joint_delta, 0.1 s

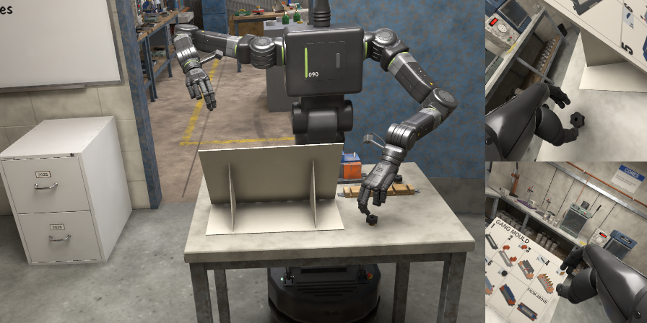R joints 65 116 -65 126 116 -24 -7, 362 -399 346, 37 26 -89, 89 16 42, 27, tips 14 26 125, 23 68 126, 6 67 125, -10 40 66, -21 39 59. L joints 54 27 -63 76 62 -54 -9, 554 77 63, 0 0 -100, -66 75 0, 48, tips 15 -15 125, 23 -79 126, 7 -78 125, -10 -40 66, -21 -39 59. Torso joints 375. Base. Camera 1774 -225 765, -91 -6 -40, -3 100 -7

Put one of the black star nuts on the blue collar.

R500500500500500500500501t500500500i500500499m499500500r500500499l500500500 L498499499497499503498501t500500500i500500500m500500500r501500500l500500500
